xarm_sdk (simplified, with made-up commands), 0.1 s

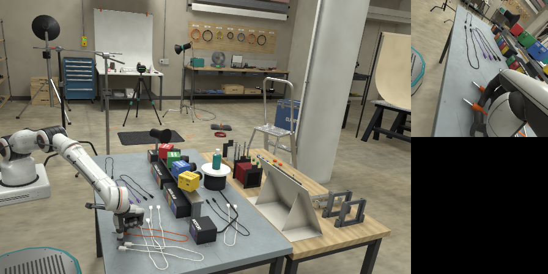R 413 -552 -2, 0 0 -100, 62 78 0, 0, tips 25 50 154, 26 81 156, 9 61 94, -14 58 84, -30 57 76. Base. Camera 55 -1654 836, 53 79 -31, 84 -53 8
arm.set_servo_cartesian([413.0, -551.9, -1.8, 179.9, 0.2, 141.4])
arm.set_gripper_position(0)
arm.move_thumb(24.6, 50.1, 154.0)
arm.move_index(26.1, 81.4, 155.7)
arm.move_middle(9.1, 61.2, 94.3)
arm.move_ring(-13.6, 57.8, 84.5)
arm.move_little(-30.2, 57.3, 75.9)
base.move(0.0, 0.0, 0.0)

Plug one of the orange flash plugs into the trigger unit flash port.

arm.set_servo_cartesian([414.1, -552.1, 19.1, 179.9, 0.1, 140.9])
arm.set_gripper_position(3)
arm.move_thumb(25.7, 56.0, 152.0)
arm.move_index(27.3, 75.6, 153.5)
arm.move_middle(9.1, 62.2, 91.3)
arm.move_ring(-14.7, 58.8, 81.5)
arm.move_little(-30.2, 58.4, 72.9)
